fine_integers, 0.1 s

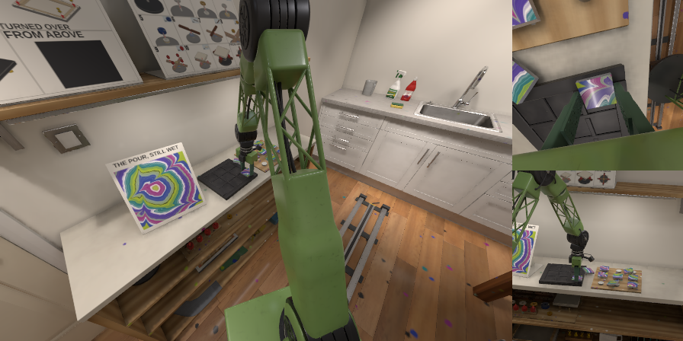R 739 5 877, 0 0 -100, -83 -56 0, 53. Base. Camera 22 170 1482, 74 -22 -63, -29 -96 0
73867,476,87729,27709,-14780,-38,5280,0,0,0

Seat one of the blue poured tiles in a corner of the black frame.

73723,630,89807,27964,-14295,-31,3999,17,-18,1
